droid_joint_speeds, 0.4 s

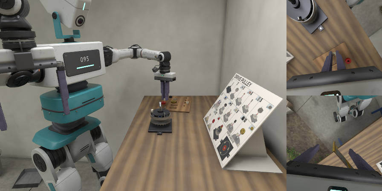R joints 138 75 -107 121 -64 109 -106, 320 -340 1101, 0 0 -100, 44 90 0, 128. L joints 78 92 -82 117 -92 86 -75, 338 443 909, 0 1 -100, -98 19 0, 15. Torso joints 363. Camera 765 -570 1273, -48 83 -30, 87 49 -5

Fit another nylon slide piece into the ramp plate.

[0.00, 0.00, 0.01, -0.01, 0.00, 0.01, 0.00, 0.00, 0.39, -0.69, -0.13, 0.08, 0.08, 0.26, 0.80, 0.94, -0.003]
